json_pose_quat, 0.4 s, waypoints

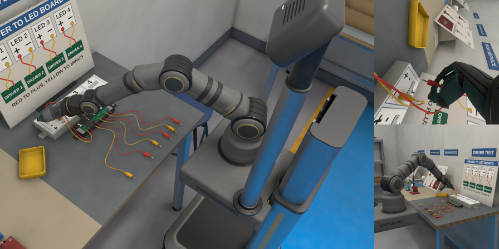R 664 292 97, 74 -19 -65, 32 94 10, 2, tips 15 28 90, 16 47 91, 6 37 53. Base. Camera -154 730 1117, 32 -54 -78, -81 -58 7
{"arm": {"position": [0.664, 0.292, 0.097], "rotation": [0.418, 0.170, 0.892, -0.024], "gripper": 0.002, "thumb": [0.015, 0.028, 0.090], "index": [0.016, 0.047, 0.091], "middle": [0.006, 0.037, 0.053]}, "base": [0.000, 0.000, 0.000]}

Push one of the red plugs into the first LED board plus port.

{"arm": {"position": [0.670, 0.289, 0.080], "rotation": [0.482, 0.189, 0.854, -0.045], "gripper": 0.000, "thumb": [0.015, 0.033, 0.087], "index": [0.017, 0.042, 0.088], "middle": [0.006, 0.038, 0.053]}}
